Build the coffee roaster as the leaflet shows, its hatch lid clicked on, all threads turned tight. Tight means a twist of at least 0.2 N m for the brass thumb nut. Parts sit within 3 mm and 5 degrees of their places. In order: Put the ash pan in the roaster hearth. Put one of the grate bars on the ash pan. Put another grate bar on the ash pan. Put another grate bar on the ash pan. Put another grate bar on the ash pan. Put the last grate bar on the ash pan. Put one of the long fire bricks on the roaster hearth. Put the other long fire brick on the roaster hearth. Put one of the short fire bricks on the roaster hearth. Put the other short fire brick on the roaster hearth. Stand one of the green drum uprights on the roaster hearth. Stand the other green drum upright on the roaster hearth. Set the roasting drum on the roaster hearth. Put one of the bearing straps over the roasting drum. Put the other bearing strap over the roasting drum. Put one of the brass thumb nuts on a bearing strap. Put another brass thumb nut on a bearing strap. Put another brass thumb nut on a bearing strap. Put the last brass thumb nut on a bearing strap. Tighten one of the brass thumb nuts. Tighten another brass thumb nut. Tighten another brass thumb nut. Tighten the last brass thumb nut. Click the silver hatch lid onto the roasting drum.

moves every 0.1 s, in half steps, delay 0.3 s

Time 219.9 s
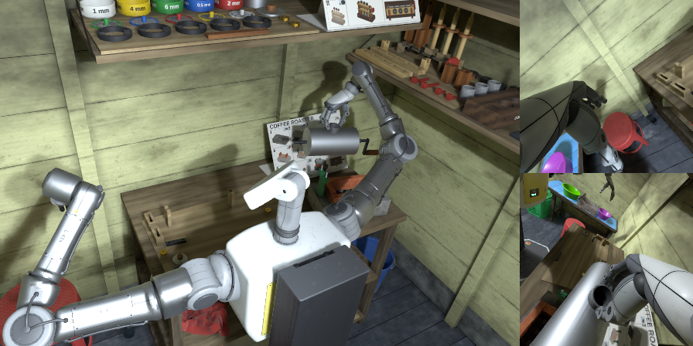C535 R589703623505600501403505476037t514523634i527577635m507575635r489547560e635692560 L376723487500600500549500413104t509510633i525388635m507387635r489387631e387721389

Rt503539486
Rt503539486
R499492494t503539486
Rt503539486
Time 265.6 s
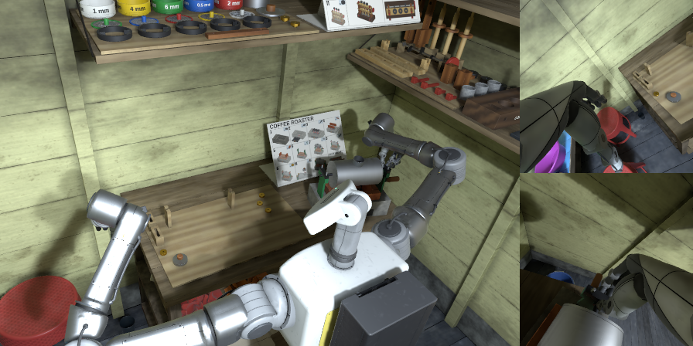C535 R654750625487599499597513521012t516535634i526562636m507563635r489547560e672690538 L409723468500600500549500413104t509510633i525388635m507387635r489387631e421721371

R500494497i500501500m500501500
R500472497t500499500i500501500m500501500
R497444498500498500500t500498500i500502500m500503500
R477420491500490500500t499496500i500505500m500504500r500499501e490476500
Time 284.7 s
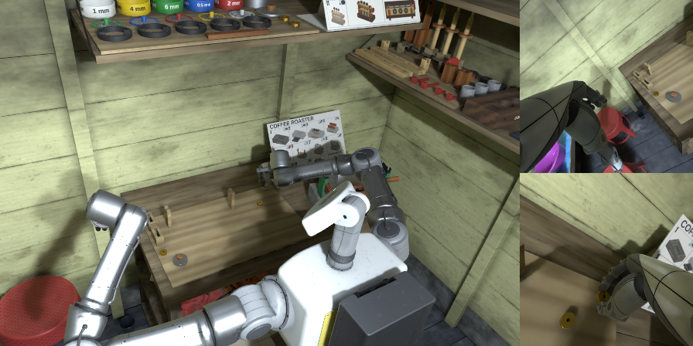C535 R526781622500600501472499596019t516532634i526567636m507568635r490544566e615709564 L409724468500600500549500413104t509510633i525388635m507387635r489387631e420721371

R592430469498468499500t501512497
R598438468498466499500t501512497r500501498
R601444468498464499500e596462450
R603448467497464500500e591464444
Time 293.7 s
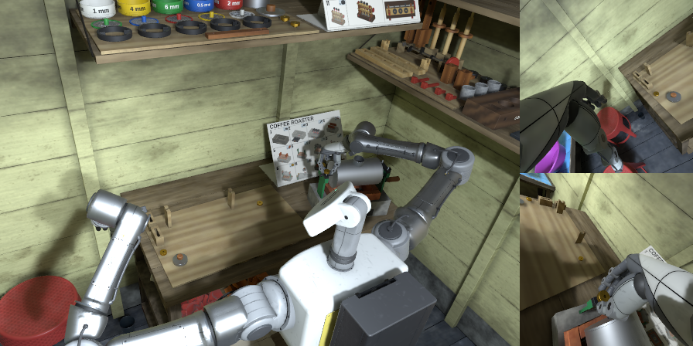C535 R586745602500600500414500551018t516532634i526566636m507567635r488546560e675687534 L409723468500600500549500413104t509510633i525388635m507387635r489387631e420721371

R503504500500544500500t500514496m500497499e502496497
R501504498500574500500t500514496
R501504498500592500500t500514496i498492498
R501504498500600500500t500514496
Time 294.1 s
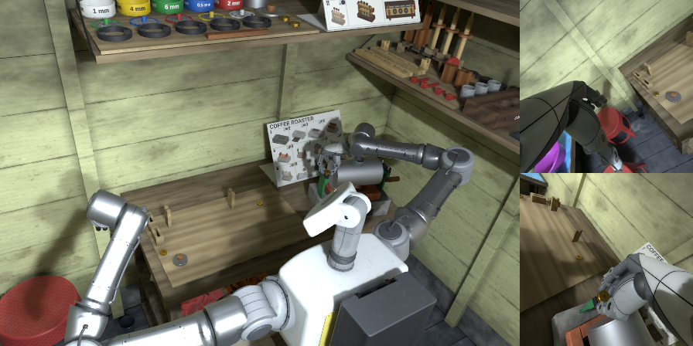C535 R586746602500600500423500564018t515532635i526565636m507566635r488546560e676687533 L409723467500600500549500413104t509510633i525388635m507387635r489387631e420721371

R500502500500606500500t500514496
R500502500500608500500t500514496e436498553
R500502500503580500500t500514496
R501502498502536497500t500514496
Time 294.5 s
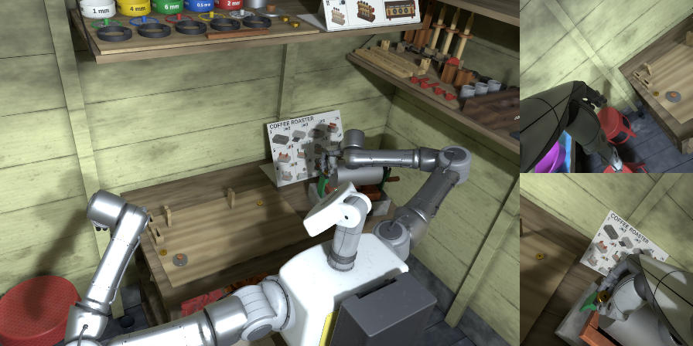C535 R586746602500600499485501599018t515532634i526565636m507567635r488546560e671688537 L409723467500600500549500413104t509510633i525388635m507387635r489387631e420721371

Rt500515496i499493497
R503502500t500515496
Rt500515496
Rt500514496
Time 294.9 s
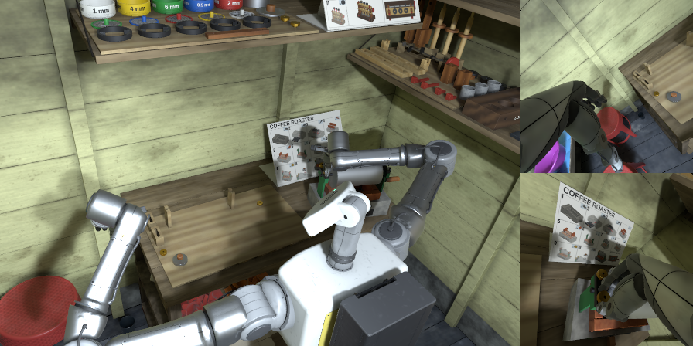C535 R586746602500600501521499598018t515532634i526565636m507566635r488546560e665687543 L409723468500600500549500413104t509510633i525388635m507387635r489387631e420721371

Rt500508498i499496499m500498499
Rt500501500i500499500m500499500
Rt500499500i500501500m500501500
hold
Rt500500499i500501500m500502500
Rt500499500i500502500m500502500
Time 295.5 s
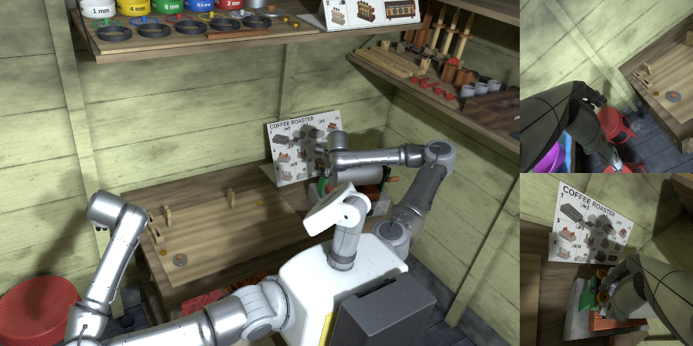C535 R586746602500600500521500598020t515530635i527565635m507567635r488546560e664687543 L409723468500600500549500413104t509510633i525388635m507387635r489387631e420721371

Rt499496500i500505500m500505500
Rt499493500i499510500m500508500r500498505
Rt499495499
Rt500499499r501499506
Rt500501500r501499506
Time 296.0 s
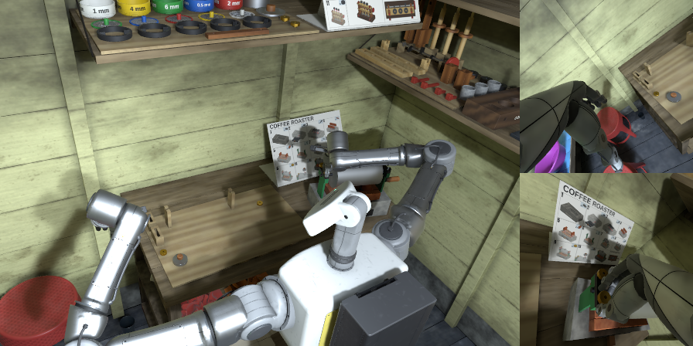C535 R586747602500600500521500598027t515527635i527569635m507571635r488546560e664687543 L409723468500600500549500413104t509510633i525388635m507387635r489387631e420721371

Rr500499506
R501486498
R500458497
R478454500500496500500r500500501
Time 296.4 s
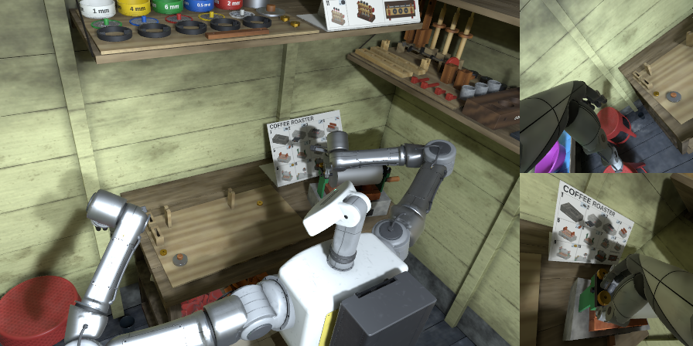C535 R586747602500600500521500598036t514524634i526576635m507576635r489544566e664687543 L409723468500600500549500413104t509510633i525388635m507387635r489387631e420721371

R436484504499488502500
R407522508500482500500e433504544
R398554509500480500500
R401568509502480501500
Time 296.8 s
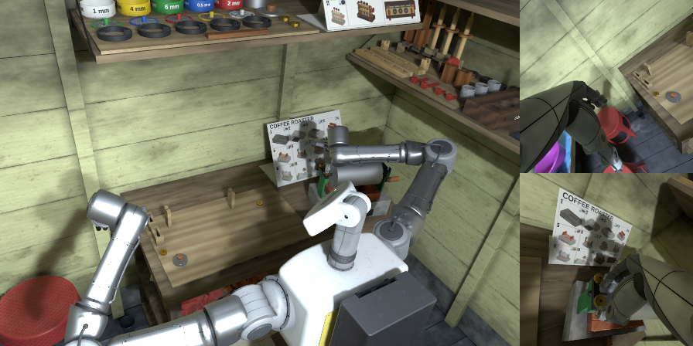C535 R582740603500600500519500598036t514524634i526576635m507576635r489543571e660686545 L410723467500600500549500413104t509510633i525388635m507387635r489387631e420721371

R405576507502480501500
R406578505502480501500
R406578505500480503500e420542534
R405578507500480503500
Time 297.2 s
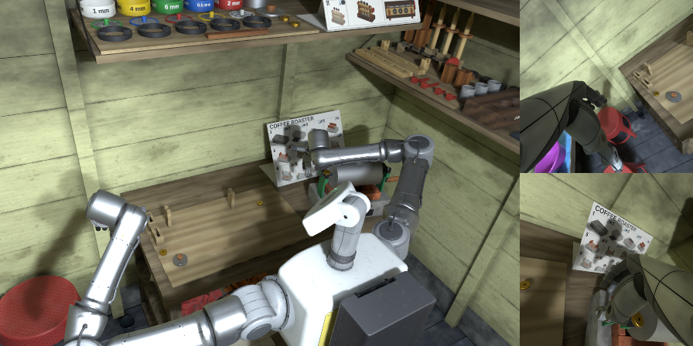C535 R563750605501600500506500600036t514524634i526576635m507576635r489543571e648689553 L409724468500600500549500413104t509510633i525388635m507387635r489387631e420721371

R407578508502480501500
R409578508502480501500
R418574506502482501500
R433568505500486503500
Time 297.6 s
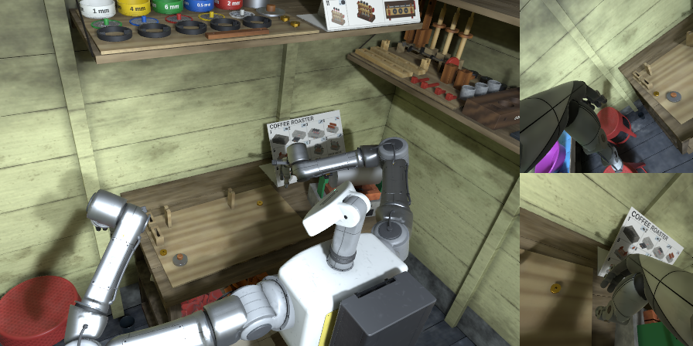C535 R542767606500600499491501600036t514524634i526576635m507576635r489543571e631698561 L409724468500600500549500413104t509510633i525388635m507387635r489387631e420721371

R456558504502490504500e453538504
R477540501e474526502
R493516500502498501500
hold
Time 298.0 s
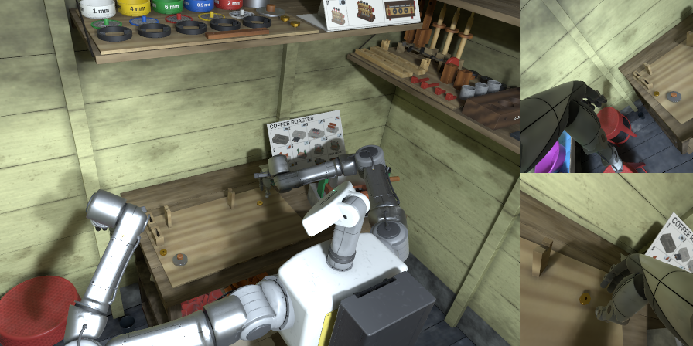C535 R522785608501600499477501597036t514524634i526576635m507576635r489543571e613711564 L409724468500600500549500413104t509510633i525388635m507387635r489387631e420722371

hold
hold
hold
hold
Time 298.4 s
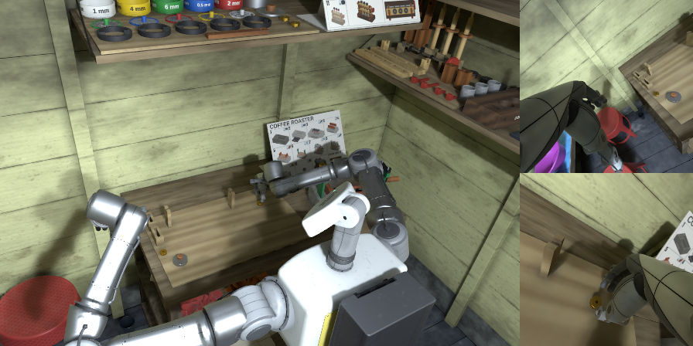C535 R520788608500600500476500597036t514524634i526576635m507576635r489543571e611713564 L409723467500600500549500413104t509510633i525388635m507387635r489387631e420721371

R504498501
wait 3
R503512500t500498500i500502500m500502501
R503526500
R503534500m500502500
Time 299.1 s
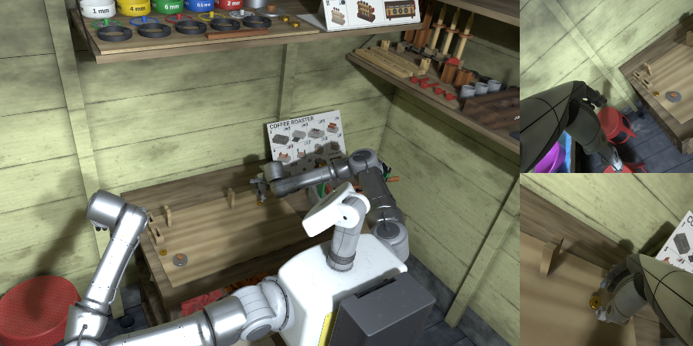C535 R520788609500600500476500597036t514524634i526576635m507576635r489543571e612713564 L409723468500600500549500413104t509510633i525388635m507387635r489387631e420721371

R503532500
R504524498
R503514500
R503506500
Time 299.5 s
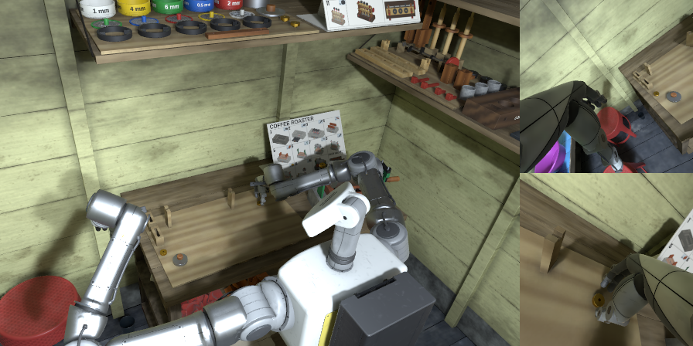C535 R520794609500600500476500597039t514523634i526578635m507578635r489543571e611717564 L409724468500600500549500413104t509510633i525388635m507387635r489387631e420721371

hold
hold
Rt500503500i500498500m500499500
Rt501506500i500495500m500495500
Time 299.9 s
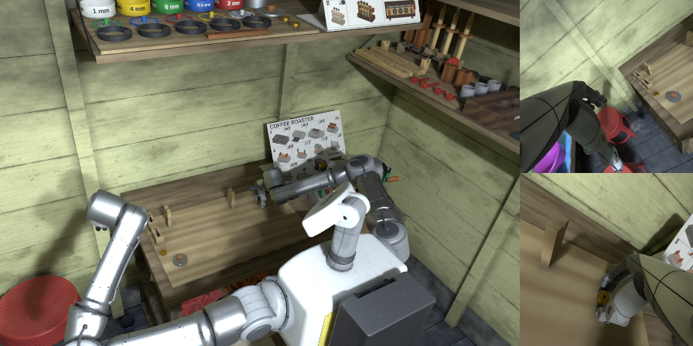C535 R520797609500600500476500597040t514523634i526578635m507579635r489543571e611719564 L409724468500600500549500413104t509510633i525388635m507387635r489387631e420721371

hold
Rt501505500i500495500m500495500
Rt501504500i500495500m500495500
Rt501504500i500495500
Rt501504500i500495500m500495500
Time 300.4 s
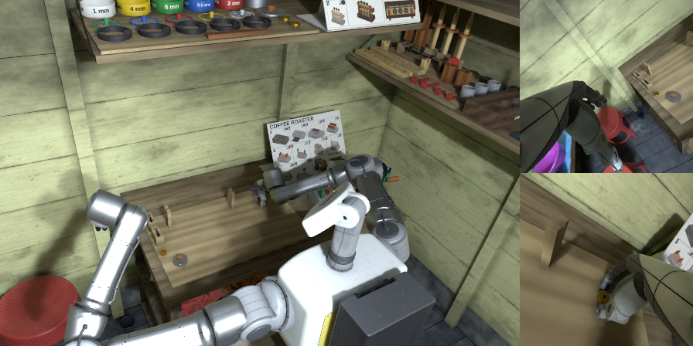C535 R521797609500600500476500597029t515528634i526573635m507574635r489543571e611719564 L409724468500600500549500413104t509510633i525388635m507387635r489387631e420721371

Rt501504500i500495500m500495500
Rt500499500i500499500m500495500
Rm500495500
Rt501506499i499497499m500499500
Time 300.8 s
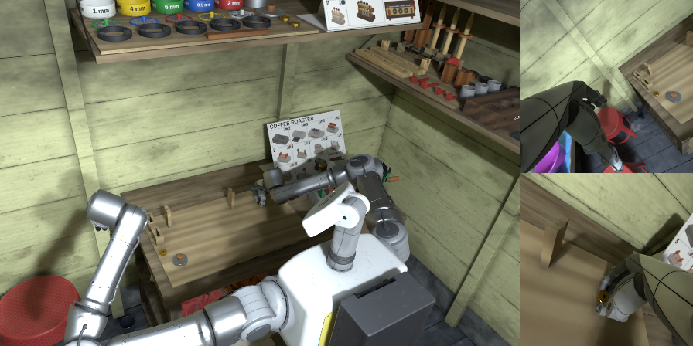C535 R521797609500600500476500597021t515531635i526569636m507568635r489543571e611719564 L409723468500600500549500413104t509510633i525388635m507387635r489387631e420721371

Rt501512498i499494499m500499499r500500498
R501494498t501511498i499495499m500500499r500500497
R503470500m500498498
R506438499t501509498i499493498m499496498r500500497e507462500
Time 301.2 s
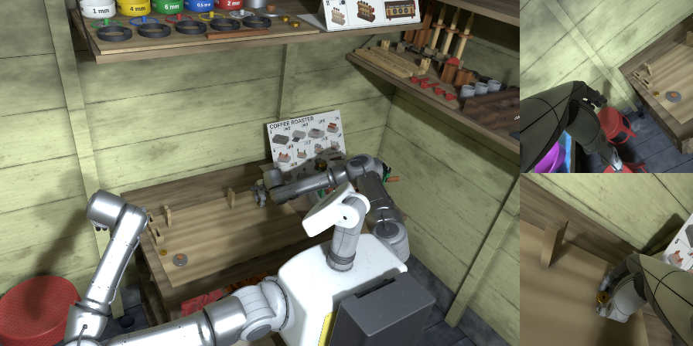C535 R521797609500600500476500597020t515532635i526568636m507567636r489543571e611719564 L409724468500600500549500413104t509510633i525388635m507387635r489387631e420721371

R510408500t501509498r500500497e516442499
R516386501t501509497r500500497e519434497
R527380504500498500500t501511497m500497499r500501497e529432493
R537382504500496500500t501511497i498492498r500501497e540432489
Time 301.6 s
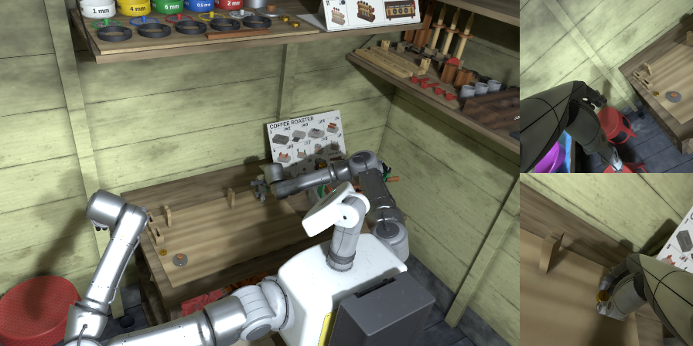C535 R521788609500600500476500597019t516532635i526568636m507567635r489543567e612715564 L409724468500600500549500413104t509510633i525388635m507387635r489387631e420721371

R550388508500494500500t501512497r500501497e549438486
R562394512498492499500t501512497r500501497e557444481
R577402512498492499500t501512497e568450476
R586412513500492500500t501512497i499491497m500496499r500501498e573458473
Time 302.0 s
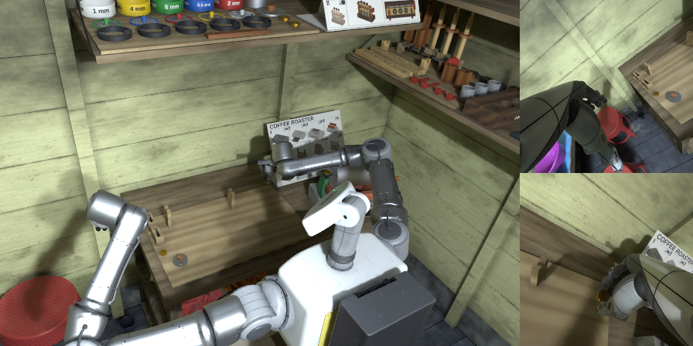C535 R527763610500600501474499597018t516533634i526568636m506566635r489544563e619700563 L409724468500600500549500413104t509510633i525388635m507387635r489387631e420721371

R596422516500490500500t501512497r500502499
R603436516498488499500t500512497
R608446519498488499500t500512497
R614456521500488500500t500512497
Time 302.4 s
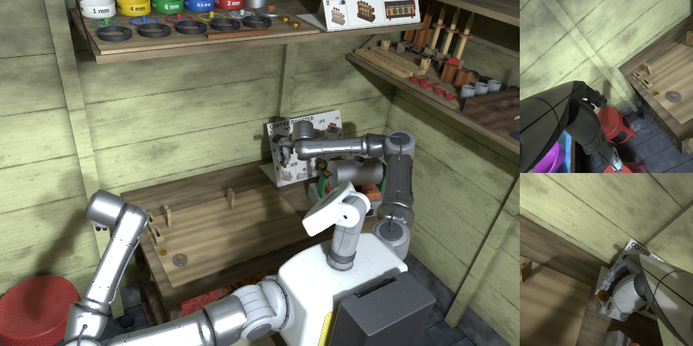C535 R544743613500600501468499595018t516533634i526568636m506566635r489546561e635688557 L409723468500600500549500413104t509510633i525388635m507387635r489387631e420721371

R618466519500488500500t500512497m500497499
R618472519500488500500t500512497e568490455
R620478520500488500500t500512497
R620484520498488499500t500512497
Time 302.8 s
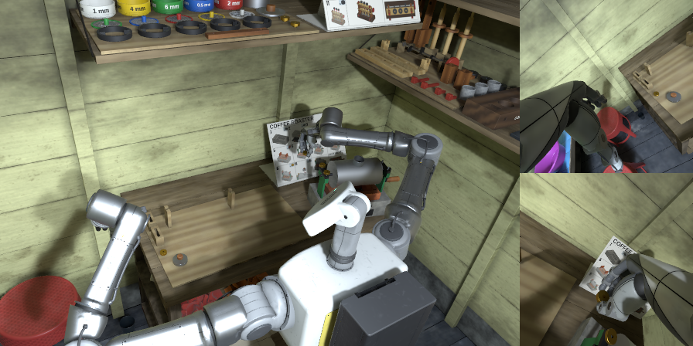C535 R571732617500600500458499591018t516532635i526567636m506566635r489547560e658685546 L409723468500600500549500413104t509510633i525388635m507387635r489387631e420721371

R620488520498488499500t500512497
R620488520500486500500t500512497
R622486521500486500500t500512497
R621488519501488498500t500512497
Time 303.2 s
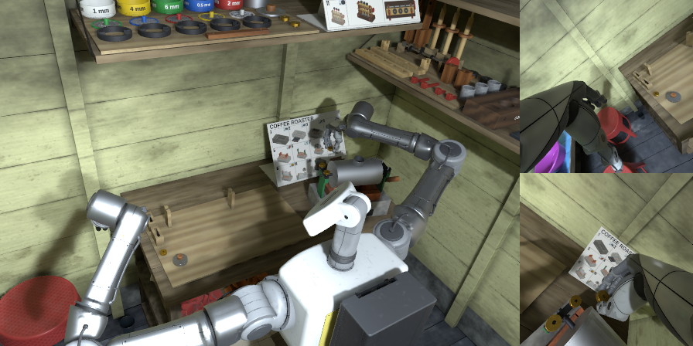C535 R594728622500600500451500587018t516532635i526567636m507566635r489547560e669684538 L409723468500600500549500413104t509510633i525388635m507387635r489387631e420721371

R621492519501488498500t500512497
R620498520500488497500t500512497
R617508521498486499500t500512497
R614522519500486500500t500512497
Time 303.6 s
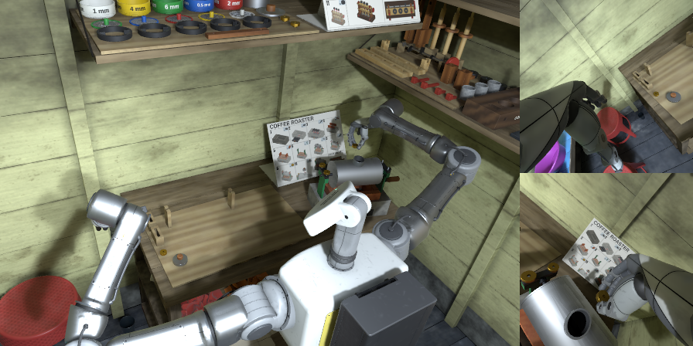C535 R620726626499600500442499582018t516532635i526567636m507566635r489547560e678685530 L409723468500600500549500413104t509510633i525388635m507387635r489387631e420721371

R596544516501490498500t500512497e500506500
R574560510501492498500t500512497
R541558504t500512497
R516550501t500512497
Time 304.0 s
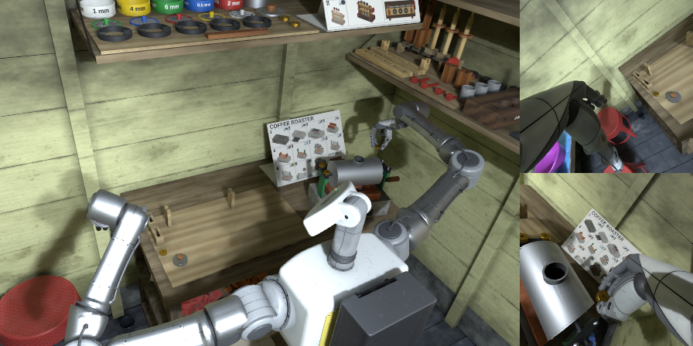C535 R647732631499600500434500575018t516532635i526567636m507566635r489547560e680687528 L410723468500600500549500413104t509510633i525388635m507387635r489387631e420721371

R501528498t500512497
Rt500512497
Rt500512497
Rt500512497
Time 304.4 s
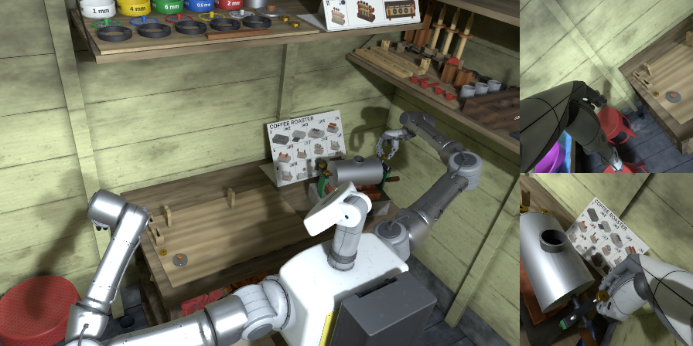C535 R653743632500600500432500574018t516532635i526567636m507566635r489547560e680689529 L410723468500600500549500413104t509510633i525388635m507387635r489387631e420721371

Rt500512497
R501498498t500512497
R500500497t500516495i498490497m500496498
R497502498t500516495
R498504499t500516495
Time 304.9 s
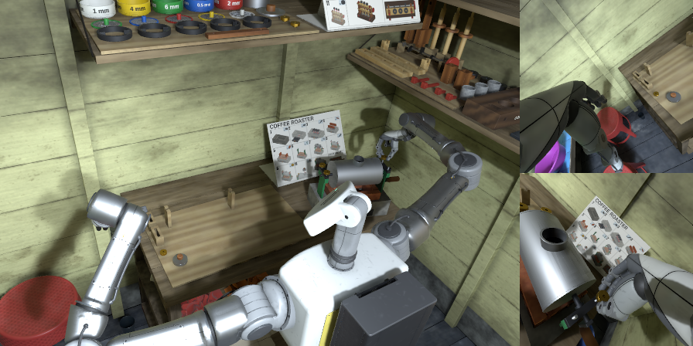C535 R653743632500600500433500574018t516532635i526567636m507566635r489547560e680689529 L410723468500600500549500413104t509510633i525388635m507387635r489387631e420721371

R500504500t500516495
R500504497t500516495i498489496m500495498
R499502494t500516495
R502504494t500516495
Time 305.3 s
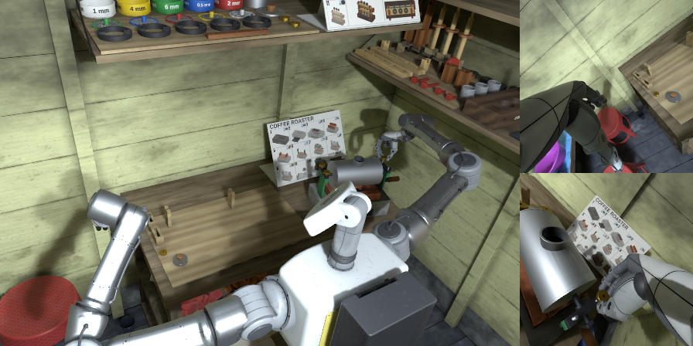C535 R652744632500600500433500574018t516533634i526568636m507566635r489547560e680689529 L410723468500600500549500413104t509510633i525388635m507387635r489387631e420721371

Rt500516495
Rt499511497i498492497m500498499
R499498502t499511497
Rt499511497
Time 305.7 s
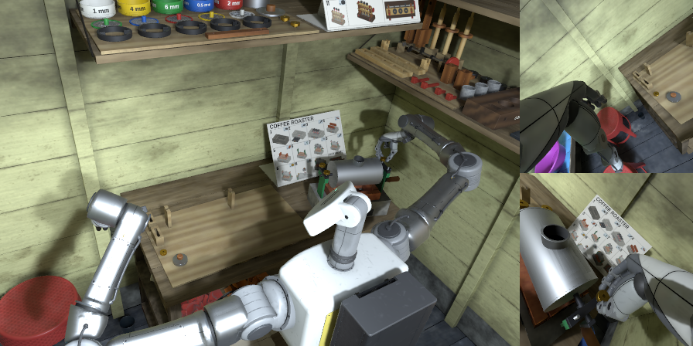C535 R652745632500600500433500574018t516533634i526568636m507566635r489547560e681689529 L410723468500600500549500413104t509510633i525388635m507387635r489387631e420721371

R498500499t499511497
Rt499512497i499492498
R501498496t499512497
Rt499512497
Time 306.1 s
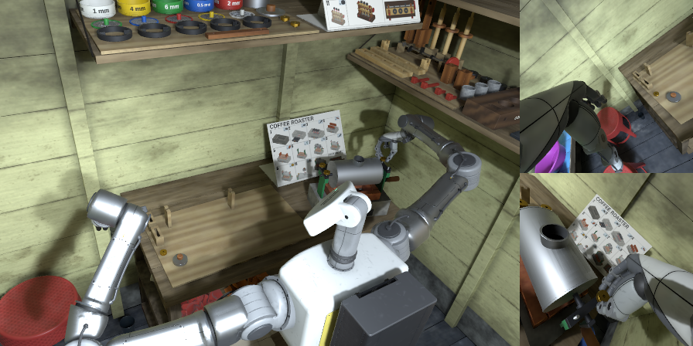C535 R652745632500600500433500574018t516532634i526568635m507566635r489547560e680689529 L410723468500600500549500413104t509510633i525388635m507387635r489387631e420721371

Rt499511497
Rt499511497
Rt499511497
Rt499511497
R498496496t499511497
Rt499511497
Rt499511497
Rt499511497
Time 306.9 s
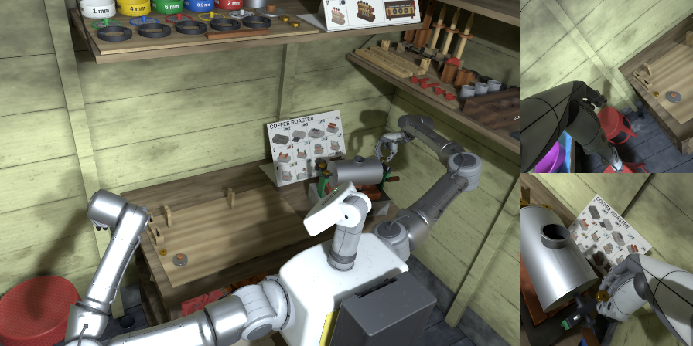C535 R652745632500600500433500574018t516533634i526568636m507566635r489547560e681689529 L410723468500600500549500413104t509510633i525388635m507387635r489387631e420721371

Rt499511497
R500498497t499511497
R500502497t499510497
R500506497t499510498
R500506497500504500500t499510498m500498500
R500504497500516500500t499510498
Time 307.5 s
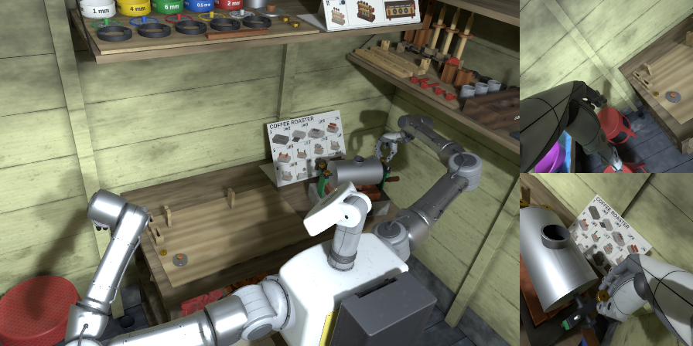C535 R652745632500600500433500574018t516533634i526568636m507566635r489547560e681689528 L410723468500600500549500413104t509510633i525388635m507387635r489387631e420721371

R502502497500544500500t499511497
R502502497498572499500t499513496m500498499
R500502497500584500500t499514496i498491498m500497499
R498502496503588500500t499514496
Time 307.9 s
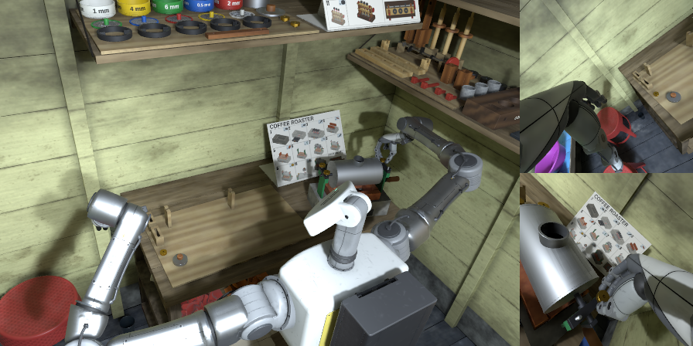C535 R652746632500600500440500580018t515532635i526567635m507566635r489547560e683689526 L410723468500600500549500413104t509510633i525388635m507387635r489387631e420721371

R497502498503590500500t499513496i498491497
R498502499500590500500t499513496
R498502499500592500500t499513496e470504540
R500500500501590498500t499514496
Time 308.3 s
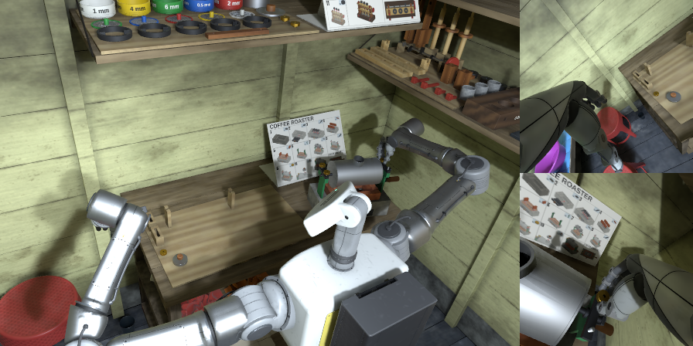C535 R652746632500600499490501599018t516533634i526567636m507566635r489547560e685689523 L410723468500600500549500413104t509510633i525388635m507387635r489387631e420721371

R498500499501560498500t499514497
R500500497501526498500t499514497
Rt499514497
R501500498t499514496
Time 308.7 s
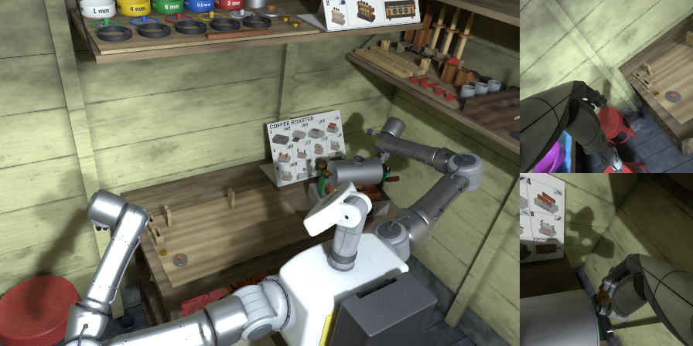C535 R652746632499600500554500584018t516532634i526567635m507566635r489547560e680689530 L409723468500600500549500413104t509510633i525388635m507387635r489387631e420721371

Rt499514496
Rt499510497i499494498m500498499
Rt500503499i500498499m500499499
Rt500499500i500501500m500501500
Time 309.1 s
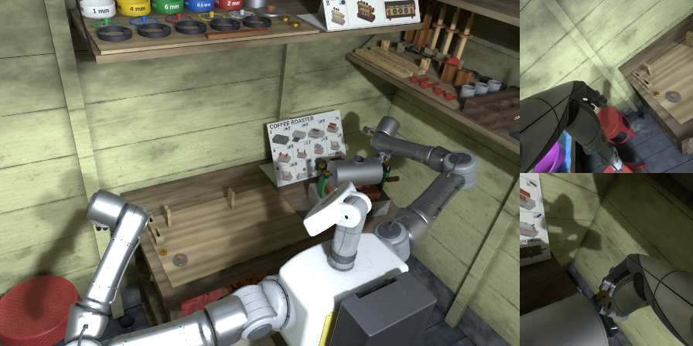C535 R652746632500600501563500577018t516532635i526567635m507566635r489547560e678690531 L410723467500600500549500413104t509510633i525388635m507387635r489387631e420721371

hold
Rt500499500m500501500
Ri500501500m500501500
Rt500497500i500503500m500503500
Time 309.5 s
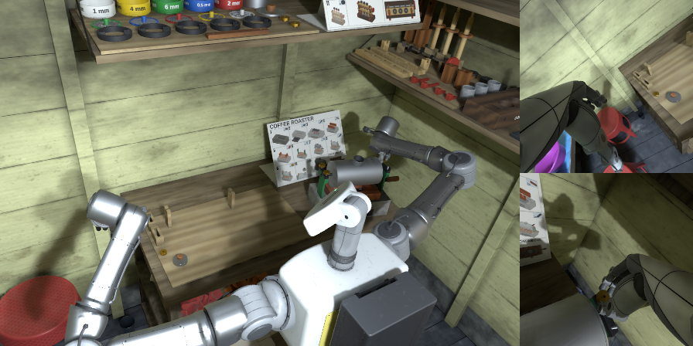C535 R652746632500600501563500577020t515531635i526568635m507567635r489547560e678690532 L409723468500600500549500413104t509510633i525388635m507387635r489387631e420721371

Rt499494500i500507500m500508500r500498503
Rt499493499i500507500m500511500r500497507
Rt499496499m500507500
Rm500502500r500499507
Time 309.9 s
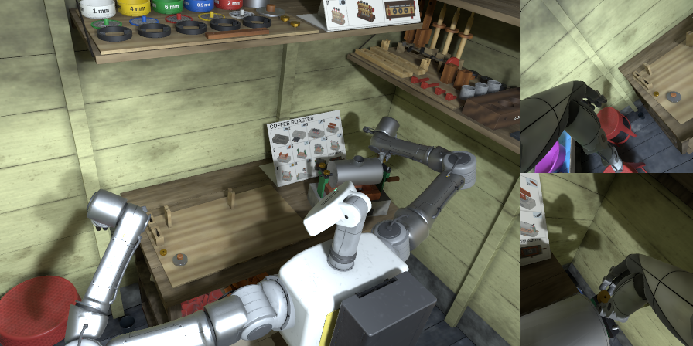C535 R652747632500600501563500577025t515529635i526570635m507569635r489547560e678690532 L409723468500600500549500413104t509510633i525388635m507387635r489387631e420721371

hold
R501494496t500500501r500499503
R503478485r500499502
R508462467
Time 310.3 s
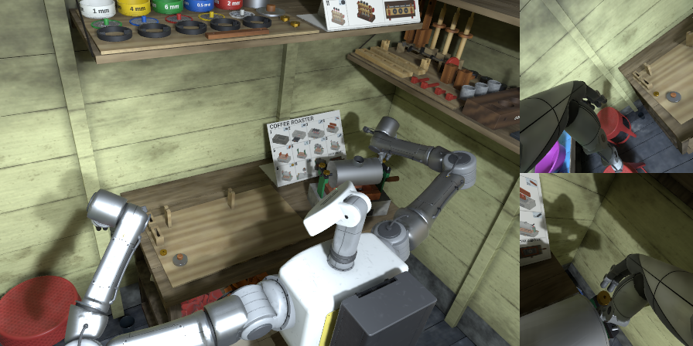C535 R652747632500600501563500577036t514524634i526576635m507577635r489544569e678690532 L410723468500600500549500413104t509510633i525388635m507387635r489387631e420721371

R518468429
R527486395
R528498376t500500499
R518502376497496500500
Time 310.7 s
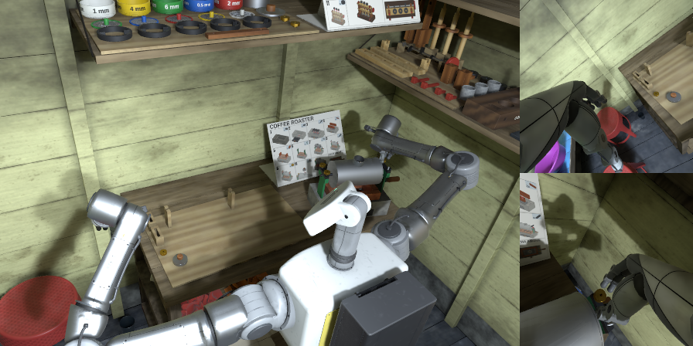C535 R653742627500600501563499577036t514524635i526577635m507577635r489543571e683688525 L409723468500600500549500413104t509510633i525388635m507387635r489387631e420721371

R482508385497490500500e537498426
R444514398497482500500e523502450
R413518422497476500500e508504486
R395520441497474500500
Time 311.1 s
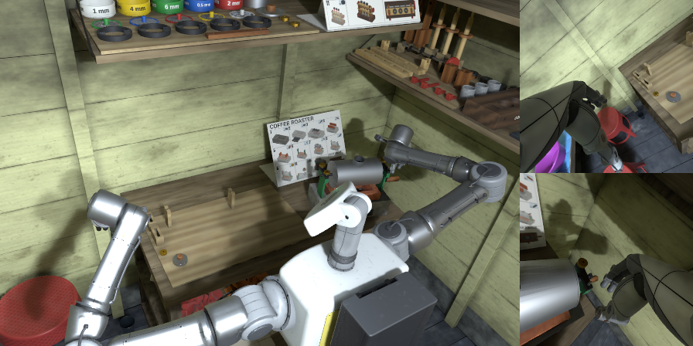C535 R658741604500600502562499578036t514525634i526577635m507577635r489543571e693686509 L410723467500600500549500413104t509510633i525388635m507387635r489387631e420721371

R383522458497472500500
R381524468497470500500
R378522476497470500500
R377520480498472503500
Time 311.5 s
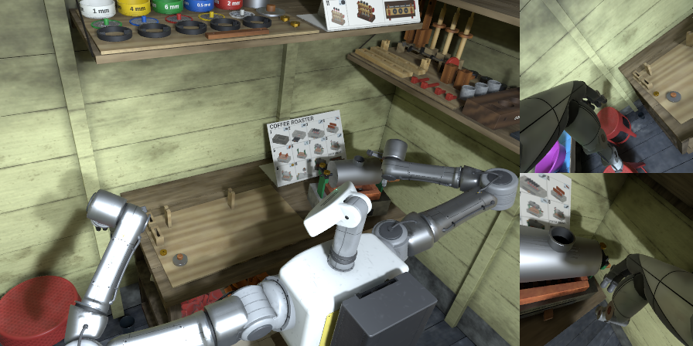C535 R637745586501600501547498588036t514524634i526577635m507577635r489543571e694686506 L409723468500600500549500413104t509510633i525388635m507387635r489387631e420721371

R378520483499472502500
R378520483499472502500
R377520485499472502500e429506584
R378520483499472502500
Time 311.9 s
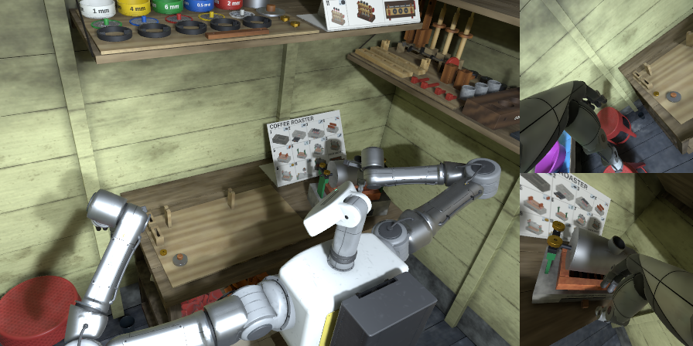C535 R611750581501600500527499596036t514524634i526577635m507577635r489543571e684687523 L409723468500600500549500413104t509510633i525388635m507387635r489387631e420721371

R381518482500472503500
R381520482500472503500
R382520481500472503500e405514566
R381520478500472500500
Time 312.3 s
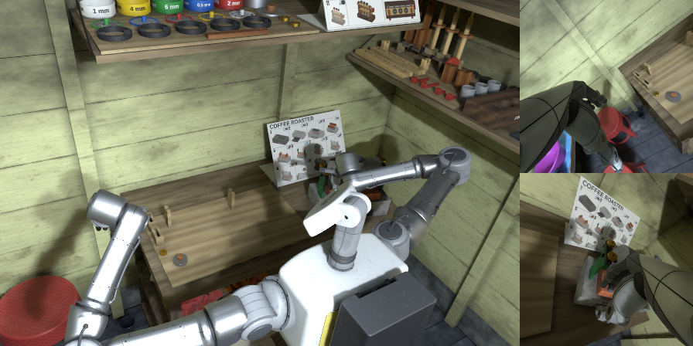C535 R587754578501600500509500600036t514524634i526577635m507577635r489543571e672688537 L409723468500600500549500413104t509510633i525388635m507387635r489387631e420721371

R381520475500472500500
R380520472500472503500
R381520471500470503500e402522539
R385520469500470503500e399518529
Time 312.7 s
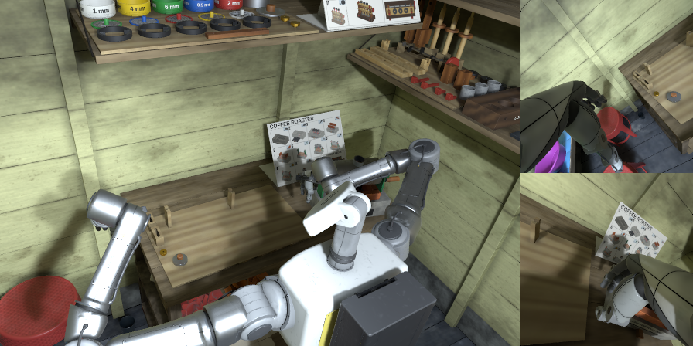C535 R557760574501600500485500599036t514524634i526577635m507577635r489543571e646693555 L409723468500600500549500413104t509510633i525388635m507387635r489387631e420721371

R386520464500472503500e398520524
R385520462500472503500e397524518
R387520460500470503500e397526511
R389522457500470503500e403524506
